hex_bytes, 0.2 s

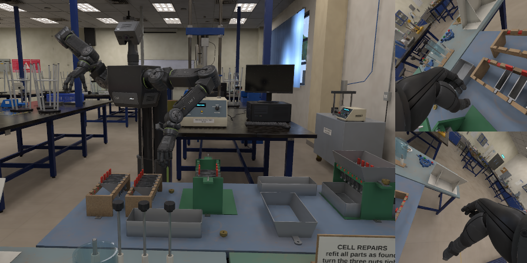R -584 66 1532, 0 100 0, -54 0 -84, 81, tips 13 -10 103, 18 89 104, 3 90 105, -11 90 102, -24 88 86. L -137 357 1277, 4 99 14, 32 -15 94, 19, tips 12 -24 104, 20 -55 105, 5 -55 105, -9 -34 55, -18 -33 50. Base. Camera 562, 0 17 99, 100 -1 0

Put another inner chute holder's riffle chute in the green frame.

8008008008008008000008008008008008008008008008008008008008008008009C37428667F975CC68C53800800800800800800800800800800800800800800800800800800
